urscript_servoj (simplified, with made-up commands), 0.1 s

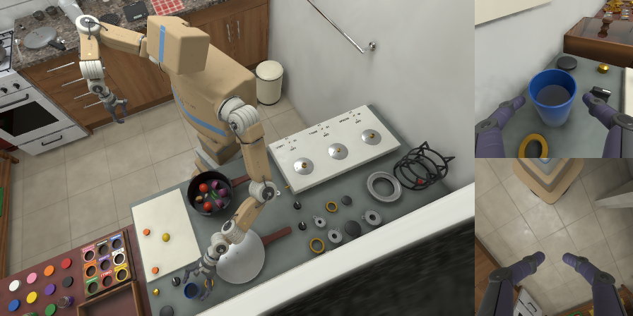R joints 128 46 -121 122 -74 19 123, 338 -312 1015, 0 0 -100, 78 62 0, 25, tips 0 -21 146, 0 20 147. L joints 19 42 -15 71 -14 -23 140, 580 526 854, 84 15 -53, 17 -99 0, 84, tips 0 50 146, 0 -50 147. Torso joints 526. Base. Camera 369 702 1970, -26 -39 -88, -73 68 -8
right: servoj([2.2310, 0.7978, -2.1164, 2.1240, -1.2890, 0.3333, 2.1524])
right: rq_move(205)
right: set_thumb([0.000, -0.021, 0.146])
right: set_index([0.000, 0.020, 0.147])
left: servoj([0.3337, 0.7393, -0.2551, 1.2315, -0.2527, -0.3949, 2.4398])
left: rq_move(86)
left: set_thumb([0.000, 0.050, 0.146])
left: set_index([0.000, -0.050, 0.147])
set_torso([0.526])
set_base([0.000, 0.000, 0.0000])

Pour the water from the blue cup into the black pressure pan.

right: set_index([0.000, 0.020, 0.146])
left: servoj([0.3555, 0.7237, -0.2667, 1.1897, -0.2438, -0.3780, 2.4221])
left: rq_move(85)
set_base([0.000, 0.000, -0.0004])
